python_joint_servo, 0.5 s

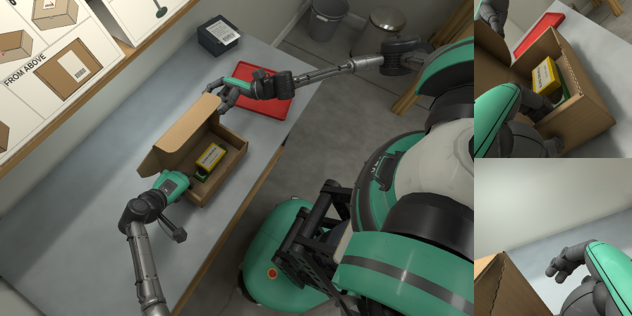R joints 37 49 -60 110 6 -38 123, 537 -71 135, 35 74 -57, 91 -42 0, 48, tips 14 15 124, 24 79 126, 6 79 125, -10 40 66, -21 39 60. L joints 62 55 -84 85 125 -48 -87, 470 169 45, 10 -17 -98, -1 98 -18, 3, tips 15 -41 123, 25 -59 124, 5 -60 124, -10 -43 56, -22 -42 51. Torso joints 315. Base. Camera 227 320 814, 20 -38 -90, -83 -55 5
right.servo_j([0.651, 0.852, -1.046, 1.923, 0.098, -0.655, 2.143])
right.gripper.move(0.048)
right.move_thumb(0.014, 0.015, 0.124)
right.move_index(0.024, 0.079, 0.126)
right.move_middle(0.006, 0.079, 0.125)
right.move_ring(-0.010, 0.040, 0.066)
right.move_little(-0.021, 0.039, 0.060)
left.servo_j([1.089, 0.957, -1.464, 1.475, 2.174, -0.846, -1.521])
left.gripper.move(0.003)
left.move_thumb(0.015, -0.041, 0.123)
left.move_index(0.025, -0.059, 0.124)
left.move_middle(0.005, -0.060, 0.124)
left.move_ring(-0.010, -0.043, 0.056)
left.move_little(-0.022, -0.042, 0.051)
torso.move(0.315)
base.move(0.000, 0.000, 0.000)

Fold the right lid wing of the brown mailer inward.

right.servo_j([0.928, 0.821, -1.306, 1.722, 0.507, -0.346, 1.809])
right.gripper.move(0.024)
right.move_thumb(0.016, 0.030, 0.122)
right.move_index(0.023, 0.070, 0.124)
right.move_middle(0.006, 0.071, 0.124)
right.move_ring(-0.010, 0.040, 0.063)
right.move_little(-0.021, 0.039, 0.057)
left.servo_j([1.076, 0.939, -1.469, 1.449, 2.176, -0.843, -1.535])
left.gripper.move(0.000)
left.move_thumb(0.020, -0.072, 0.107)
left.move_index(0.021, -0.044, 0.119)
left.move_middle(0.005, -0.046, 0.118)
left.move_little(-0.021, -0.042, 0.051)
